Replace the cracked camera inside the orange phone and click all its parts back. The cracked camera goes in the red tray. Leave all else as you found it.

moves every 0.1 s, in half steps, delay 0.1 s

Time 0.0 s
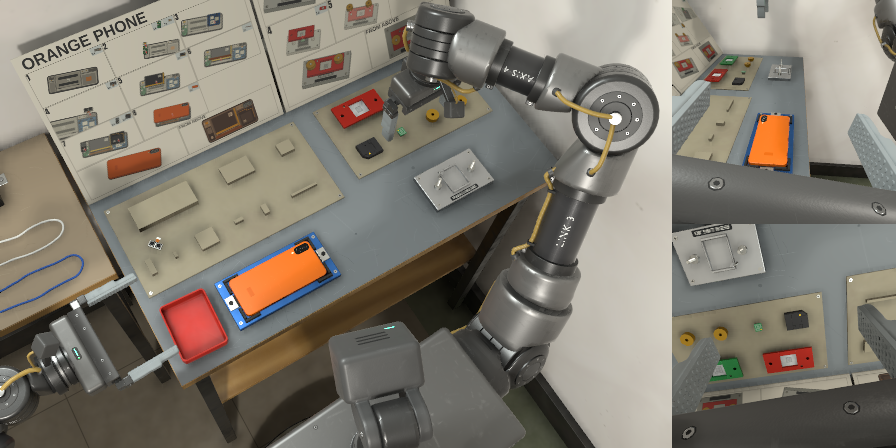C564 R548752422500600500418500443110e598685383 L450750336582507557555520419110e380789249

hold
B497500506
B490500521
B481499539
R498496493 L500498492 B476499551
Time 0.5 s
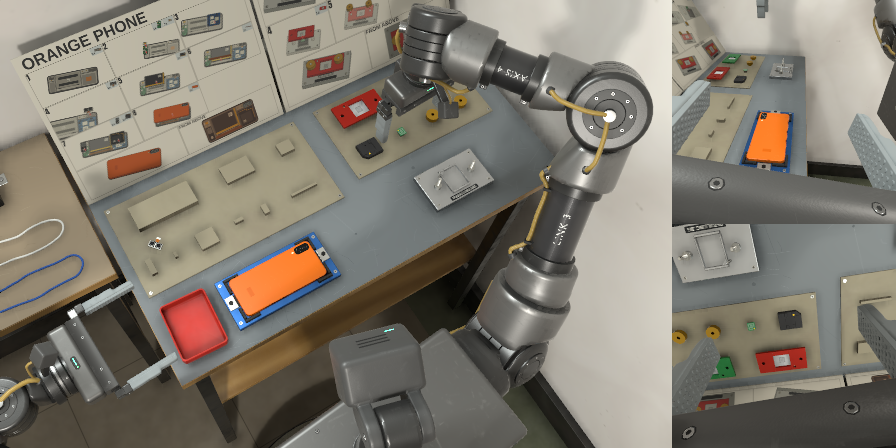C564 R541753421500600499421500438110e594685384 L449751328578507562559520422110e385789237

B476499551
B481499540
B488500523
R501504507
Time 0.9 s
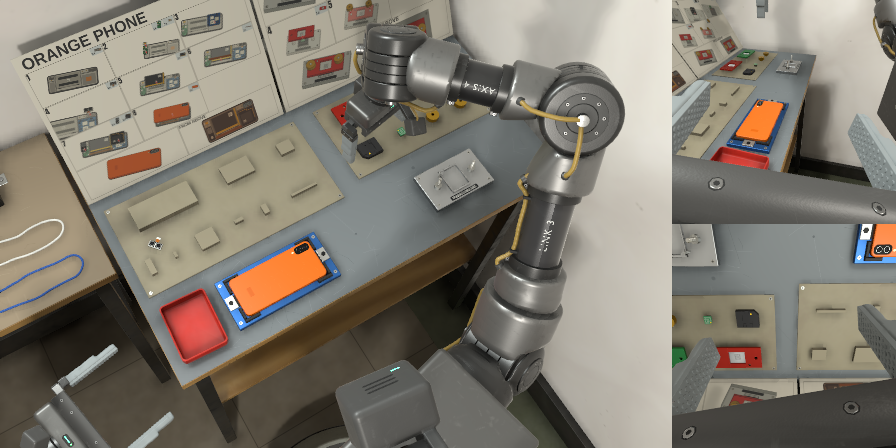C564 R529752412500600500429500429110e585684383 L448750310570507571569520430110e396789213

R502502505
hold
L500500500
hold
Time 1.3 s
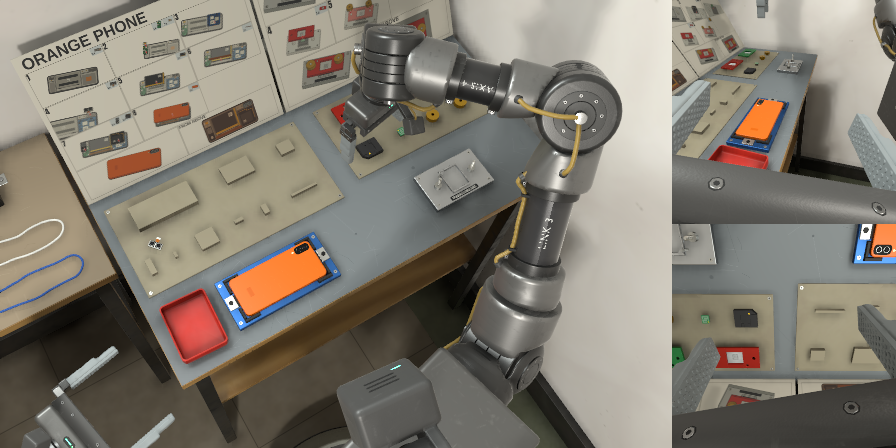C564 R529752413500600500429500430110e586685383 L448751311571507571568520430110e396789213

hold
hold
hold
R500494500e500494500 L500494500e500494500
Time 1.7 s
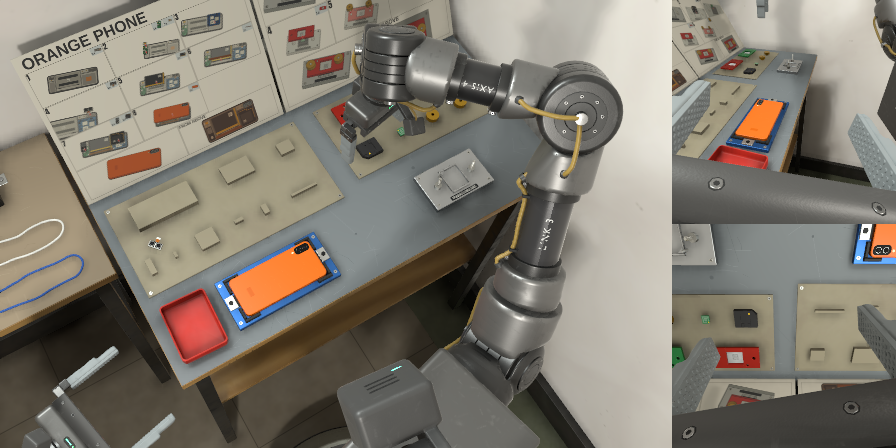C564 R529752413500600500429500430110e586685383 L448751311571507571568520430110e395789213

R501482498e500484500 L501484498e500484500
R500470500e500472500 L500472500e500472500
R500462500e500462500 L500462500e500462500
R500454500e499454497 L500452500e499454502
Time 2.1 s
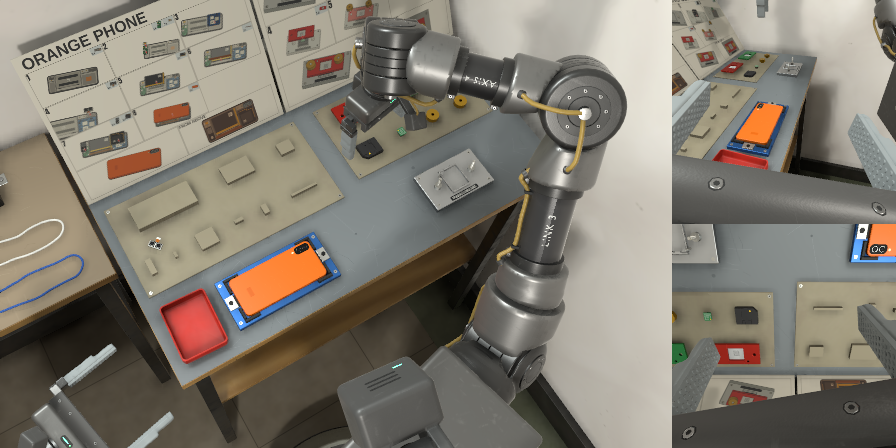C564 R529747413500600500429500430110e586679383 L448745311571507571568520430110e395784213

R500444500e496450494 L501442498e498448505
R500448500e498452495 L501448498e498452504
R501454498e500456500 L500454500e500454500
R501458498e502456501 L500458500e501456498
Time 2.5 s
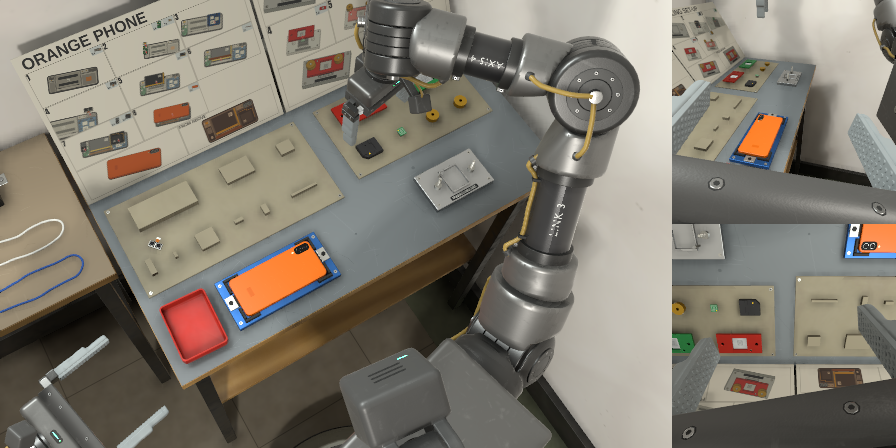C564 R529737413500600500429500429110e585670382 L448735311571507571568520430110e395774214

R502456501e500456500 L500456500e500456500
R502454501e498456499 L500454500e499456502
R500456500e500458500 L500456500e500456500
R498456499e500456500 L500456500e500456500
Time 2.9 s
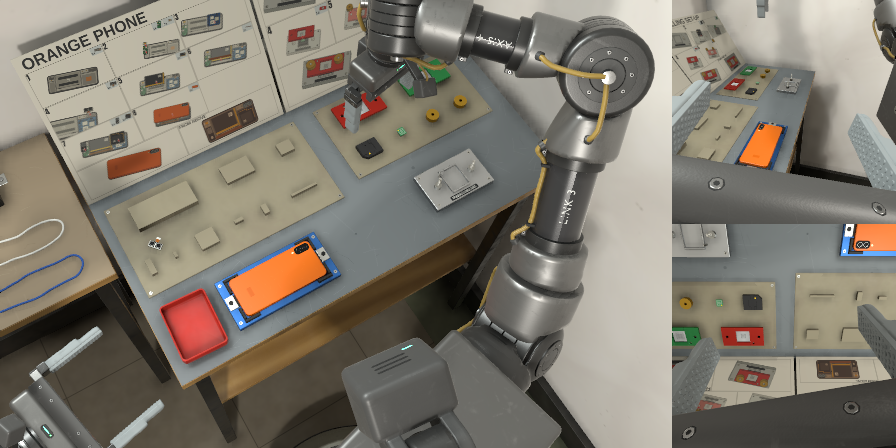C564 R530727413500600500429500430110e585661382 L448726311571507571568520430110e395765214

R500458500e501456503 L500458500e501458498
R500456500e502454501 L502456501e500456500
R500456500e502456501 L502456501e501456498
R500456500e500456500 L500456500e500456500
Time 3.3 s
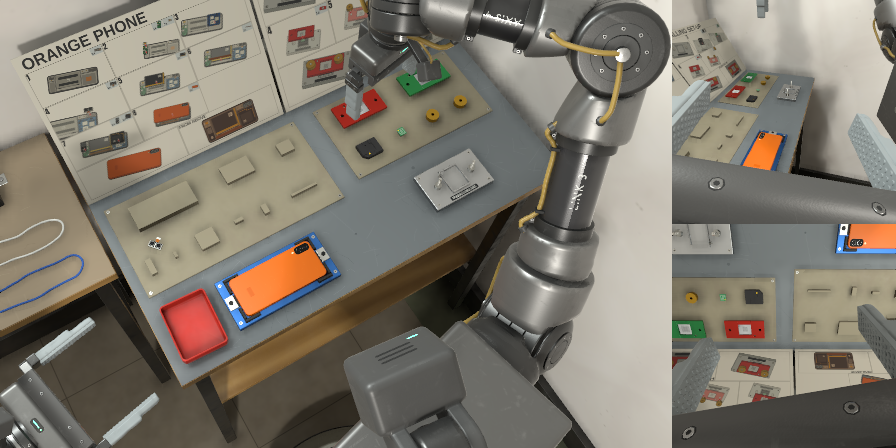C564 R529719413500600500429500430110e585652382 L449717311571507571568520430110e395756214

R500454500e500456500 L500454500e500454500
R500456500e500456500 L500456500e500456500
R500456500e500456500 L500456500e501456498
R502458501e500456500 L500456500e501456498
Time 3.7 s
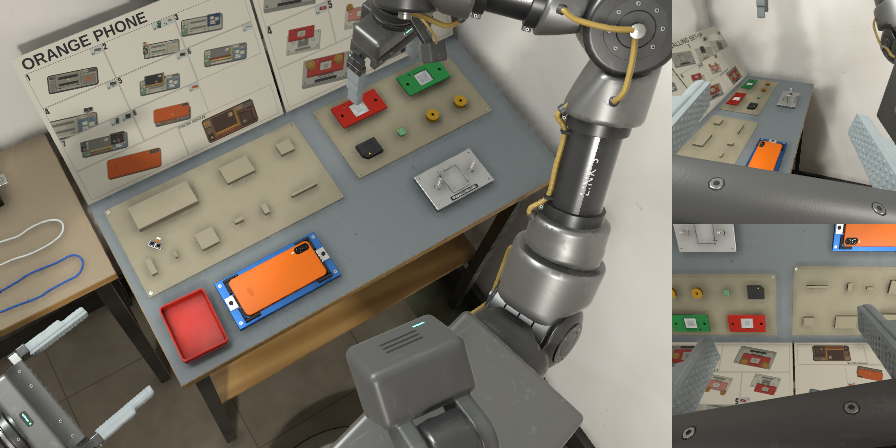C564 R529710413500600500429500430110e585643382 L448708311571507571568520430110e395747214

R500454500e500456500 L500454500e500456500
R501458498e502456501 L501458498e500458500
R501466498e504460506 L501466498e504462495
R500476500e506470507 L500478500e502472495
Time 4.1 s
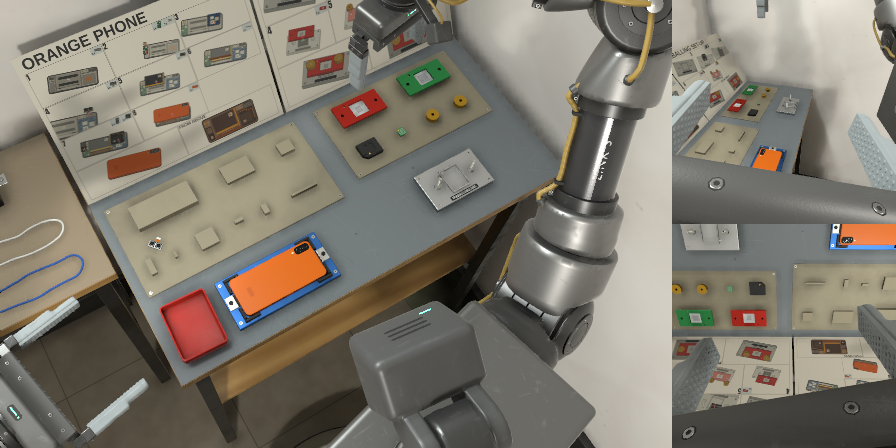C564 R529701413500600500429500430110e585634383 L448699311571507571568520430110e395738214

L500488500
hold
hold
hold
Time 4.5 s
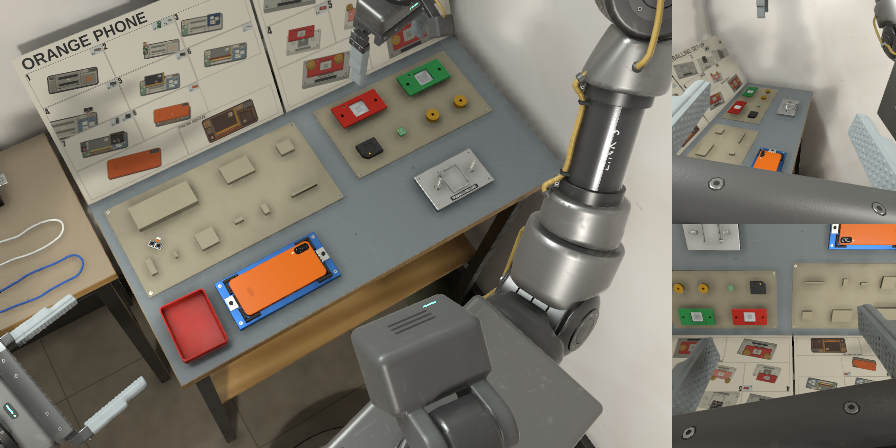C564 R529700413500600500429500430110e586632383 L448698311570507571568520430110e396737213

hold
hold
R502498501
R504498502500498500500
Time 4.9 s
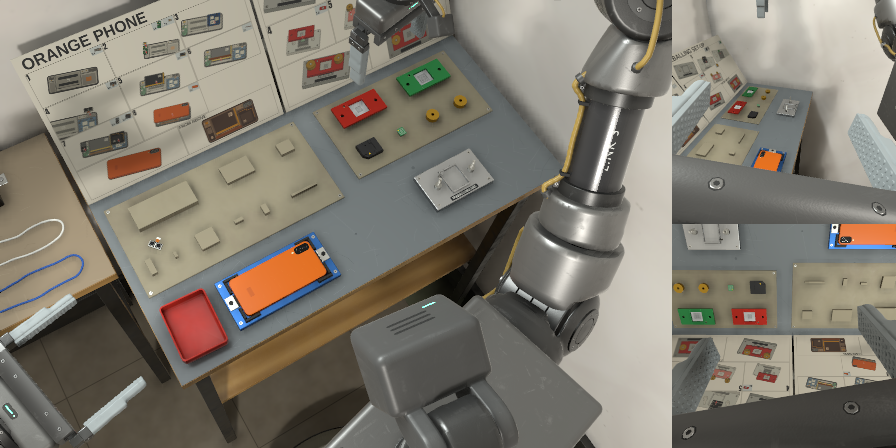C564 R529700413500600500429500430110e586632383 L448698311570507571568520430110e395737213

R507500503501494503500
R514500508501490503500
R521498512502486505500
R526498516502482505500
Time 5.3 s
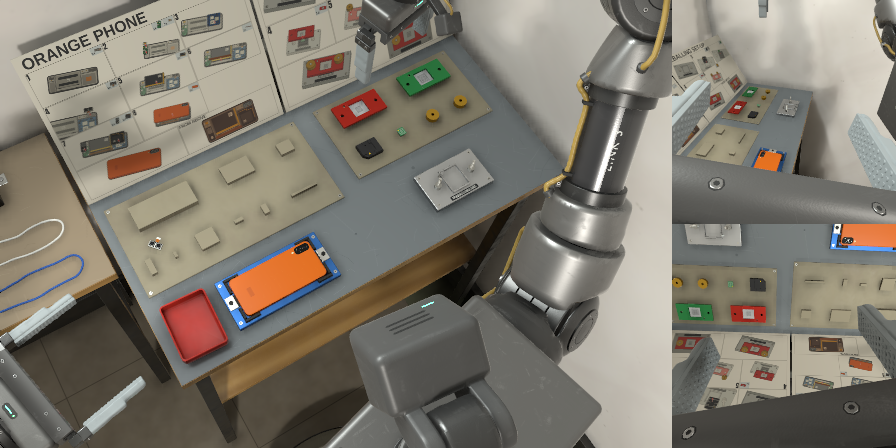C564 R532700415498600501434499425110e589633383 L448698310571507571568520430110e395736213

R531500519503478508500
R535504520505472509500
R541506521507468510500
R545508523507464510500
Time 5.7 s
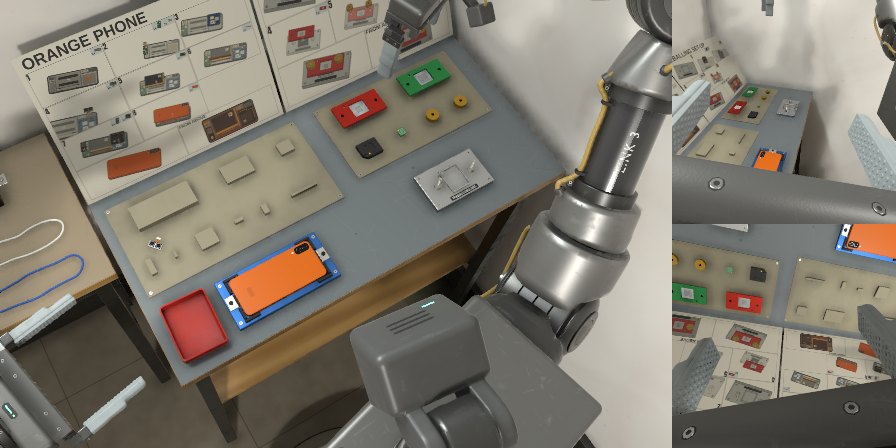C564 R539700419492600503449498414110e599635384 L448698311571507571568520430110e395737213

R546510523508460512500
R546516523509454513500
R547522522511450514500
R545528521514446513500
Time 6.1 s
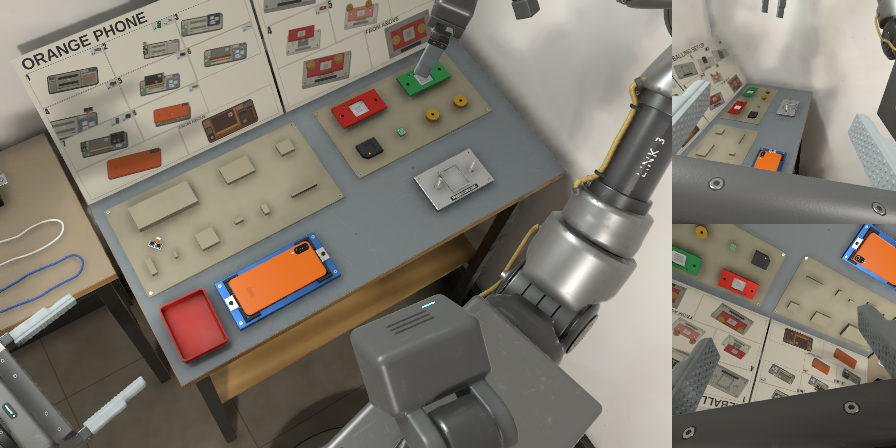C564 R548704423481598505478500402110e613642384 L448698311571507571568520430110e395736213

R544534520516442514500
R537540519518440515500
R530550516519438515500
R525558513521434516500
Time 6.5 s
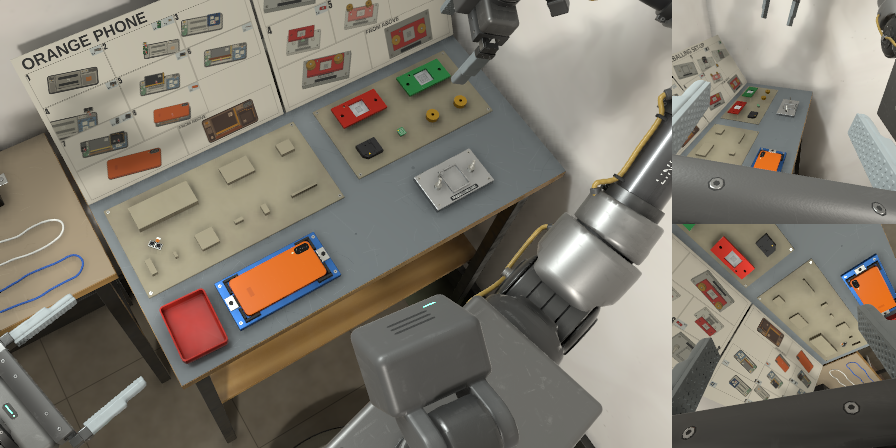C564 R556712427469595506519512403110e628655386 L448698310571507571568520430110e395736213

R516566509524432515500
R506574505526430514500e549588514
R496582500526430514500e539590516
R485588495528428515500e528596520
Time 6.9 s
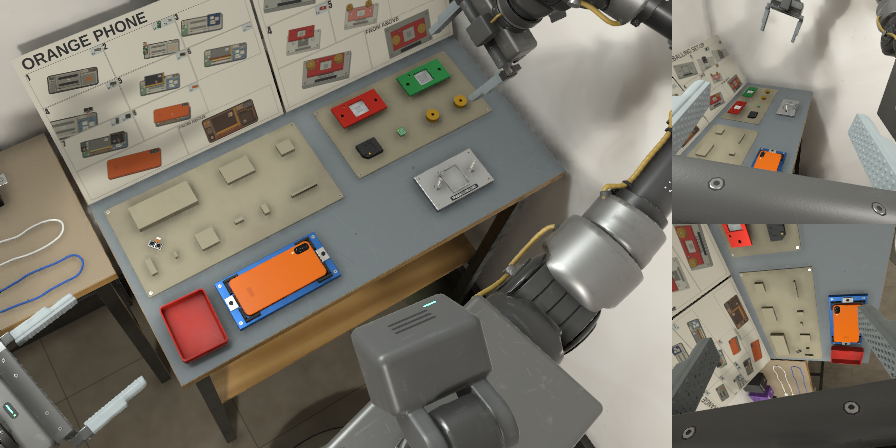C564 R558727428456590503560532426110e638673389 L449698311571507571568520430110e395736213

R474592490530426516500e520606524
R462592483533426515500e508604526
R450592475535424516500e496604529
R439588465536424518500e487602529 L500500500
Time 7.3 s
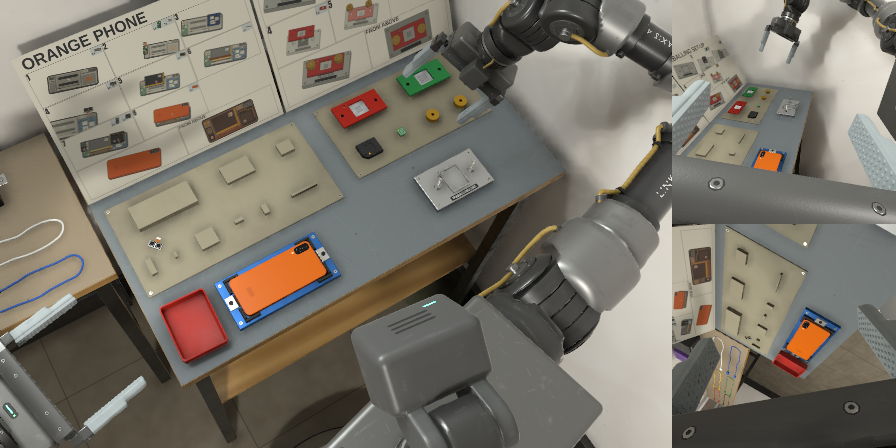C564 R550746425446584497582551475110e640695394 L449698311571507571568520430110e395736213

R429582459536424518500e476598529
R421574451537424519500e465594528
R418566445538426522500e458588529
R413558440539426525500e453580527
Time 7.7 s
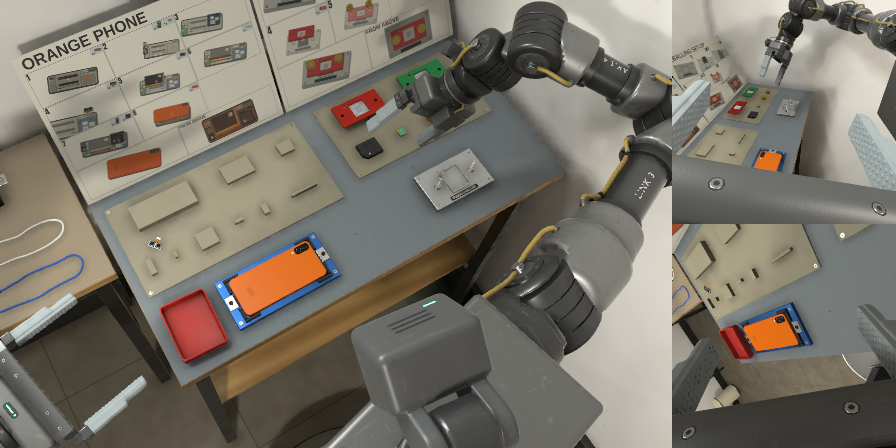C564 R535761415439578487572561532110e633714400 L449698311570507571568520430110e396736213

R411546435541428525500e449570525
R411538431541430525500e443564524
R414532428541432525500e439560523
R419526428541436525500e438552520
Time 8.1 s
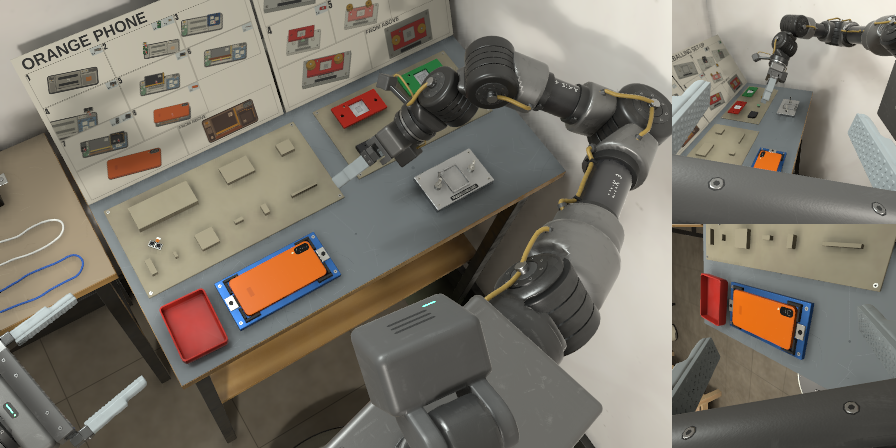C564 R517770402435572477533554577110e621728405 L449698311570507571568520430110e395736213

R425518428539440526500e437548517
R431512429537444526500e440538516
R437510431535446525500e441532515
R443506437531452523500e444528512
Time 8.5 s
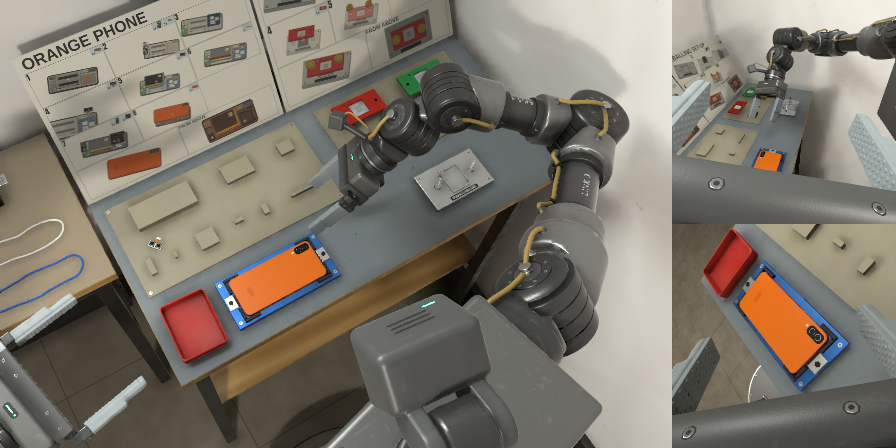C564 R502773388434568469490533594110e609736409 L448698311570507571568520430110e395736213

R450502440528456521500e447522511
R459502446527462519500e452516509
R467500452523468517500e462512507
R473500459519472515500e463510505
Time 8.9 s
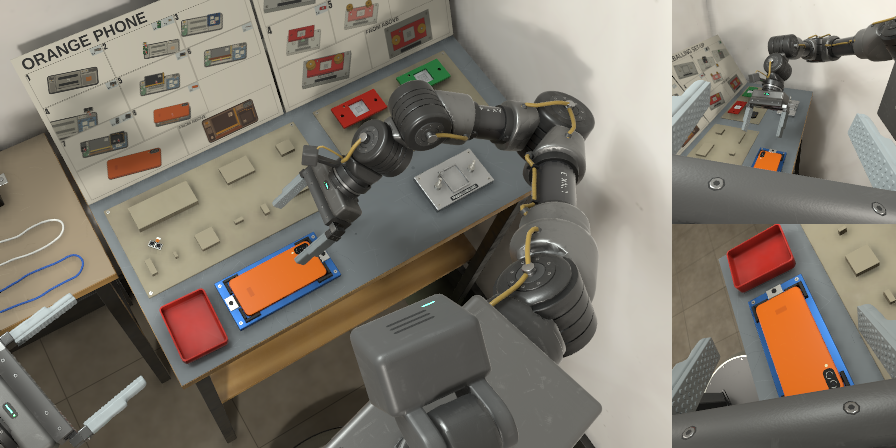C564 R493774376434565463460512591110e598740411 L448698311570507571568520430110e395736213

R478498466517478512500e470510504
R484498477511484509500e477506503
R490498484506488505500e486502502
R495500491503494503500
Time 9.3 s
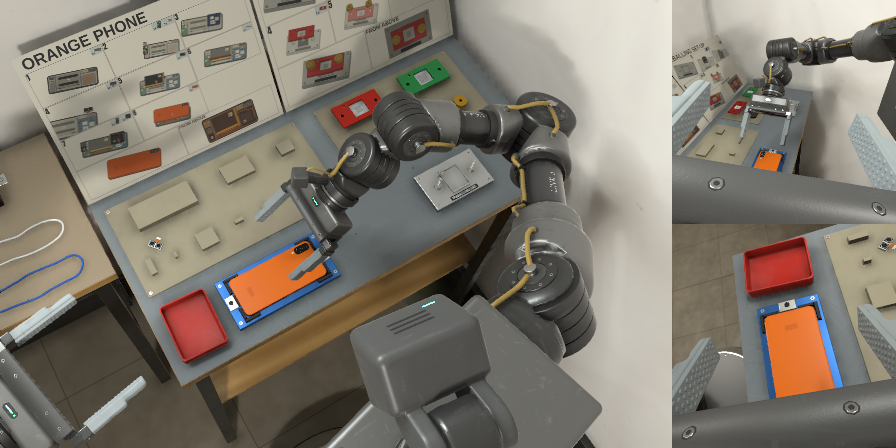C564 R490773371435564460449501586110e593742412 L448698311570507571568520430110e395736213

hold
hold
hold
R502520501500500500484 L503530517497500503460
R502542501 L506564536491498505460
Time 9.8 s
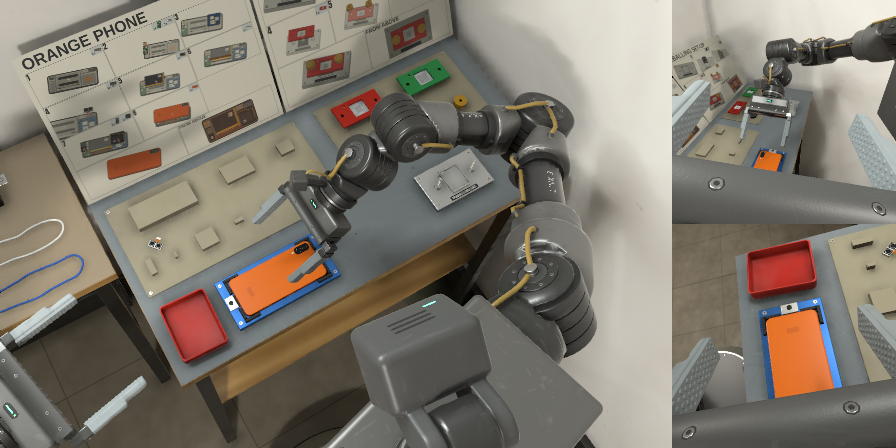C564 R489773371434564460448500585110e594742411 L448698311570507571568520430110e396737214

R502564501501500498500 L509588552486498507460
R501572503 L508598559482496510466
R502568501 L509604561480496511500
R502552501 L508604559477496512500
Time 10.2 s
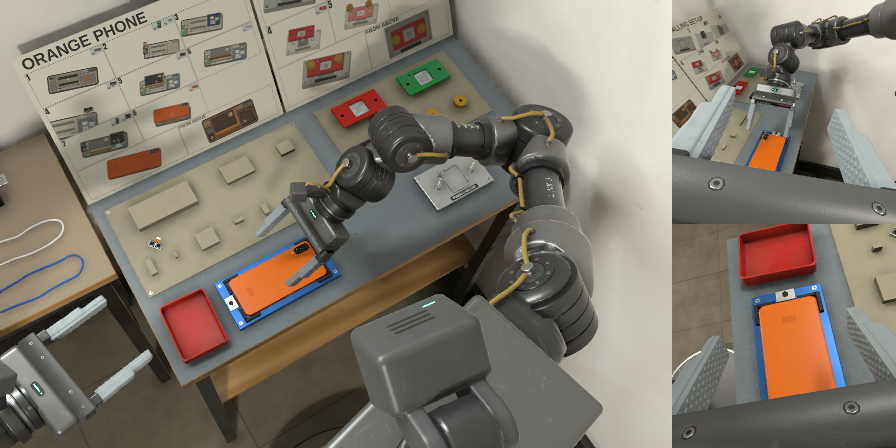C564 R490786371435565460448500585094e595749408 L450716321569518571569517429062e396742223

R500528500 L509602557476496513500
R500510500 L509604557476494513500
L508604559476494513500
L510604560475494515500
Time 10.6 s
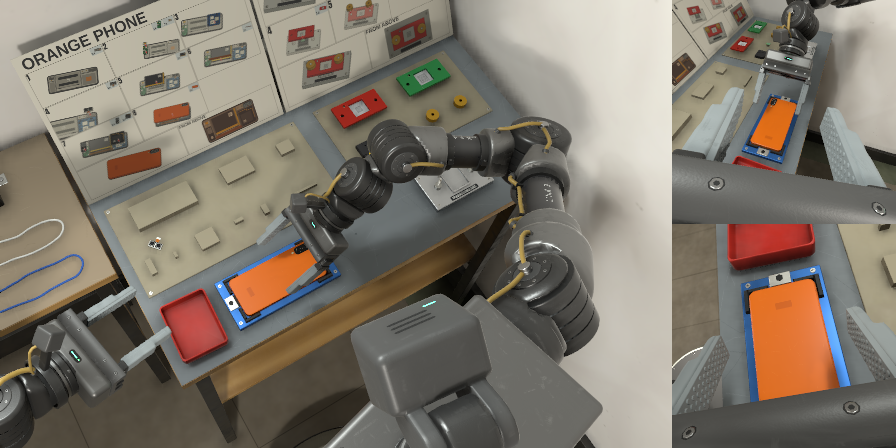C564 R490792371435565460448500585094e596751407 L452738333565534568569511429062e397746236

L510604560475496515500
L510604560474496513500
L508604559476494513500
R500500500 L508604559479494512500
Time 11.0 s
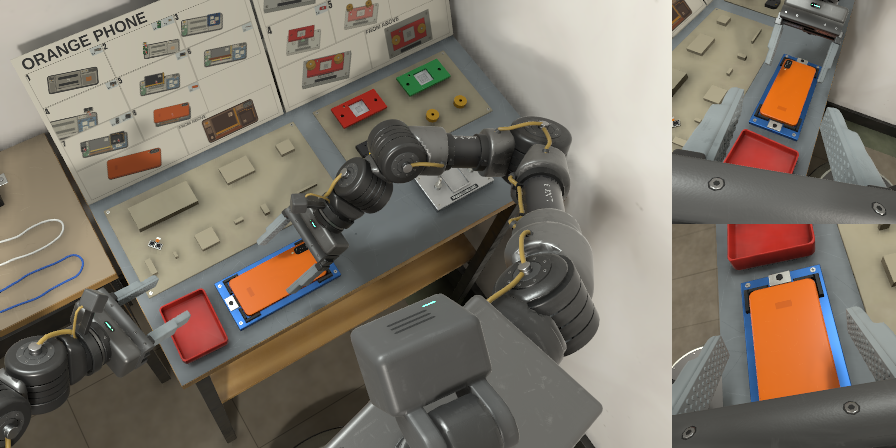C564 R490792371435565460448500585094e596751407 L454759346559551562570505429062e400749250

L508604559479496512500
L509600557480496511500
L507588552485496509500
L506572540490496507500
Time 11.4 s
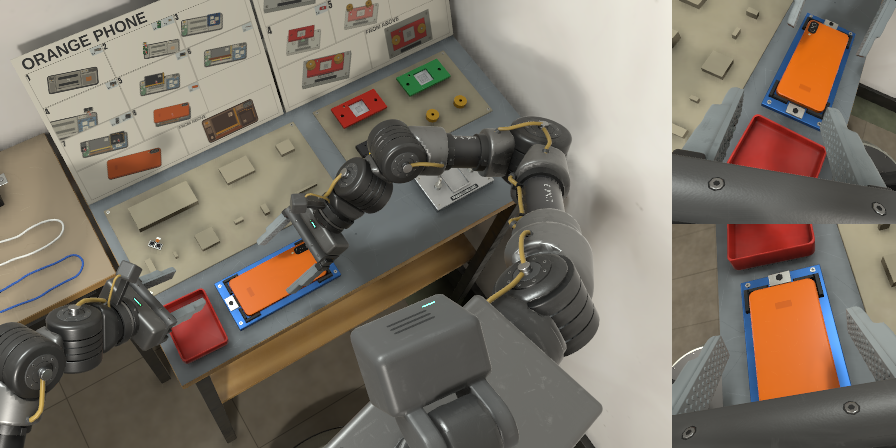C564 R490792371435565460448500585094e596751407 L456780357554564555571501430062e406753263

L503542523
hold
hold
hold
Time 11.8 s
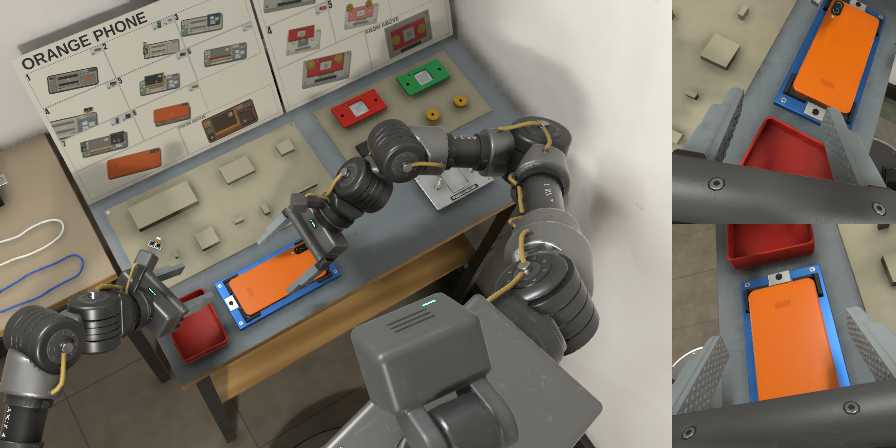C564 R490792371435565460448500585094e596751407 L457787361552566554572500431062e408754266

hold
hold
R499518497
R498534495
R498544495
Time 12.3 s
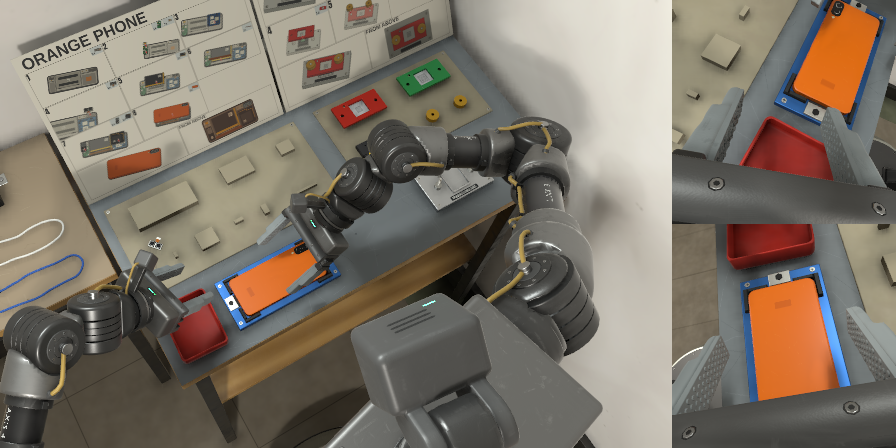C564 R490794371435565460448500585094e596752406 L457787361551566554572500431062e408754266

R498540499
R500534500
R501524503
R500516500
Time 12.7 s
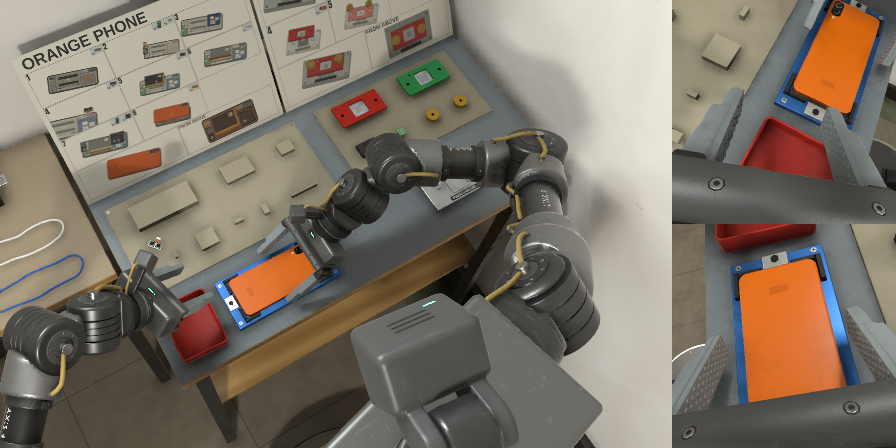C564 R489801370435565460448500585094e596756404 L457787361551566554573500431062e408754266

R500510500
hold
hold
R500500500500500500460
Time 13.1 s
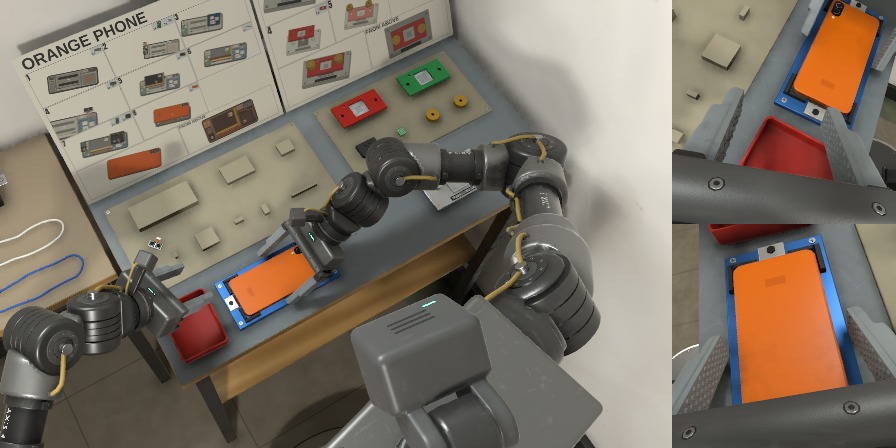C564 R489803370435565460448500585094e596756403 L457787361551566554573500431062e408754266

R500500500500500500460
R500498500500500500460
R501498498500500500460
R500498500502500501460
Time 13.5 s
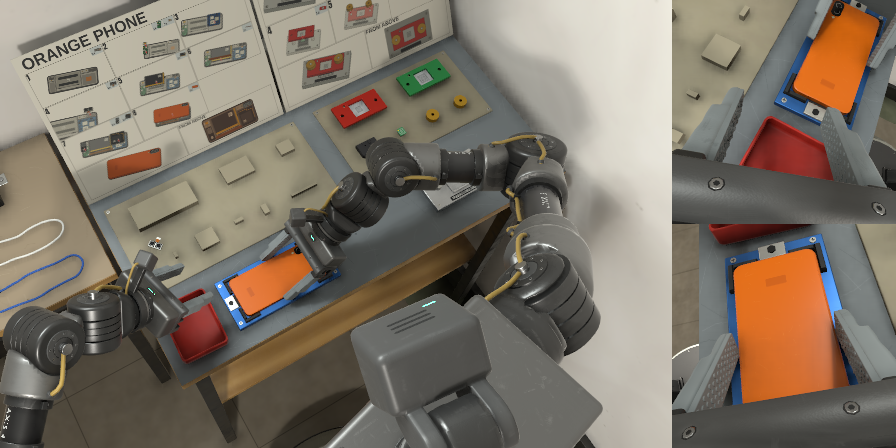C564 R489803370435565460448500585076e596756403 L457787361551566554573500431062e408754266

R500498500502500501490
R500498500500500500490
R500498500500500500490
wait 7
R500496500
hold
hold
R500490500
R500480500
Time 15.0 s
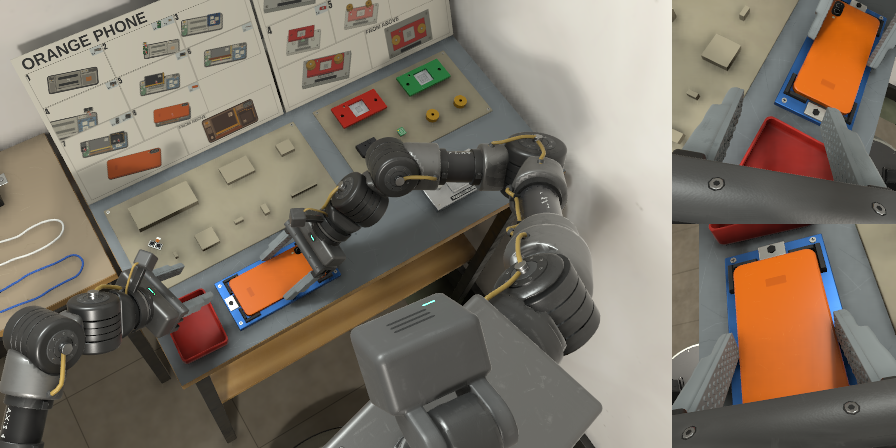C564 R489803370435565460448500585076e596756403 L457787362551566554572500431062e408754266

R502458505
R504446515500500500500
R511442549
R518452581 L505502502
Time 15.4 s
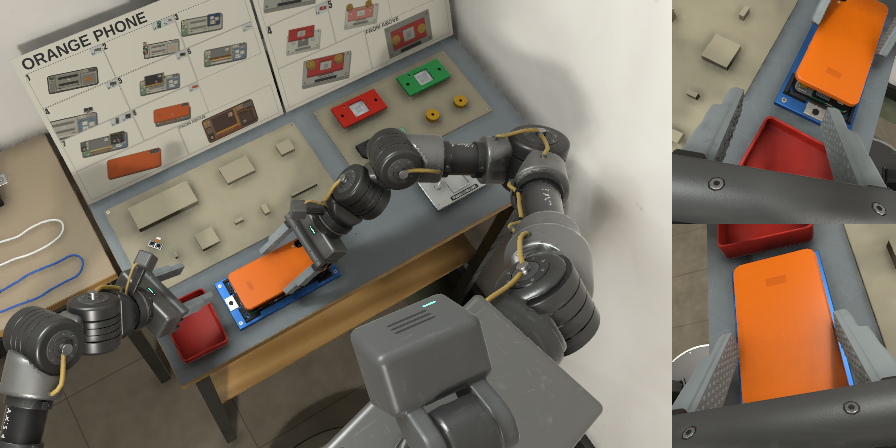C564 R490794373435565460448500585076e597750407 L457787361551566554572500431062e408754266

R521472602 L530508511498504499500
R523486609 L559514520497508501500
R523496614 L586518528499512502500
R524496616 L600522532500516500500
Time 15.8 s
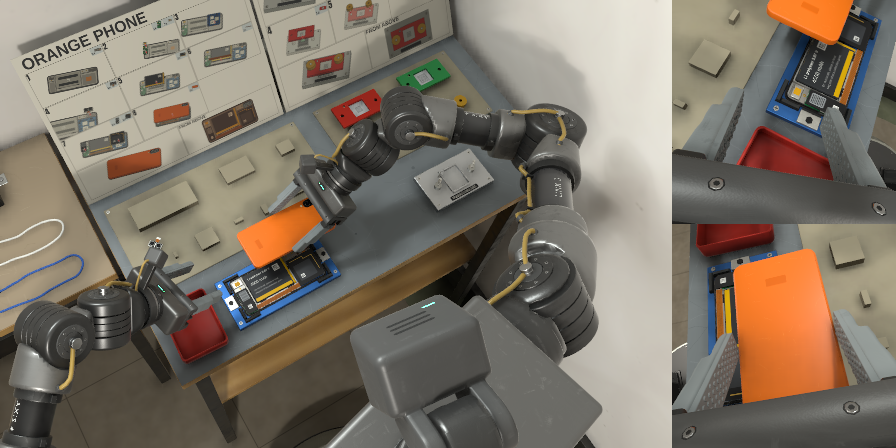C564 R494789393435564460448500585076e600742410 L464789364553567552570500429062e412756273

R525496615 L605524535500518500500
R523496609 L603524534500520500500
R519496597 L606524533500520500500
R515498577 L602524531500518500500e566512563
